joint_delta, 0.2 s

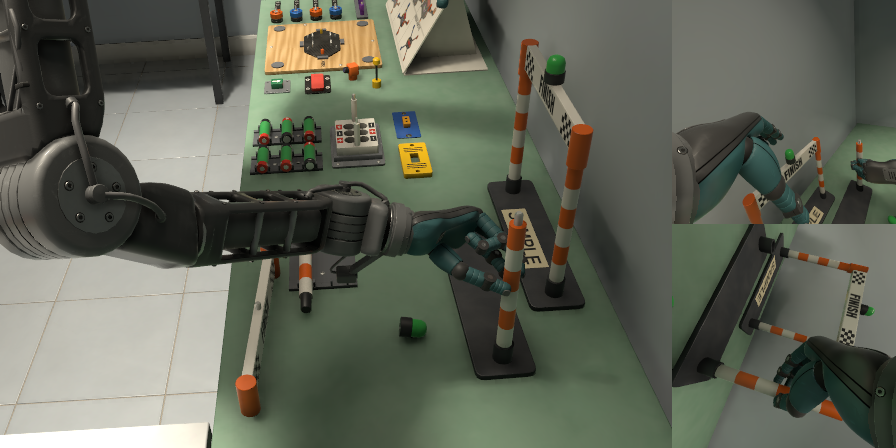R joints 0 38 -50 91 -69 -43 38, 494 -272 142, 71 -60 -36, 65 76 3, 12, tips 14 31 124, 25 58 126, 6 59 125, -10 43 56. L joints 12 23 -20 113 54 -58 1, 510 53 381, 3 -53 -85, -81 48 -33, 96, tips 15 12 123, 21 -106 124, 4 -106 125, -13 -107 122. Torso joints 685. Camera 285 -943 757, 0 79 -61, 100 -4 -5

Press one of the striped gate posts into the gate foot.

R496494494486495499503488t509546474i493476488m499477487r500500499 L498501501503500499501500
